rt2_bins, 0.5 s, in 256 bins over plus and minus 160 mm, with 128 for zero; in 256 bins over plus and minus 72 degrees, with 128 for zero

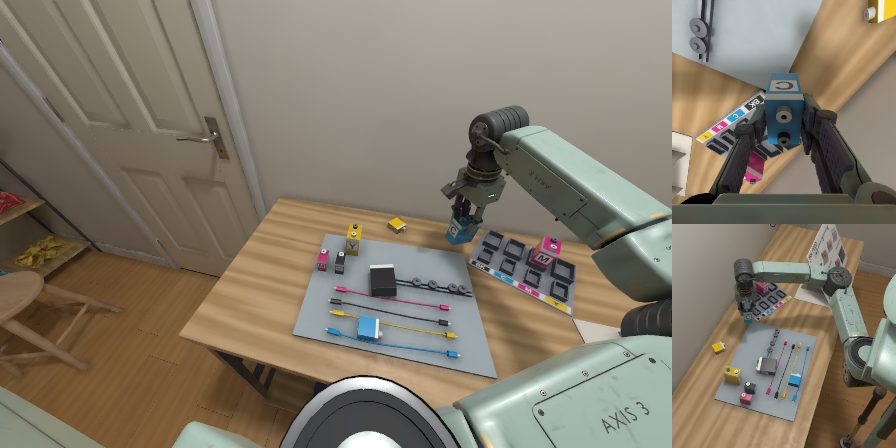R 753 -153 128, 9 -15 -99, 85 53 0, 35. Base. Head 19 43. Camera 235 27 524, 69 24 -68, 33 -95 0

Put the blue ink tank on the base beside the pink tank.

0 157 49 124 128 128 164 197 128 128 128 128 128
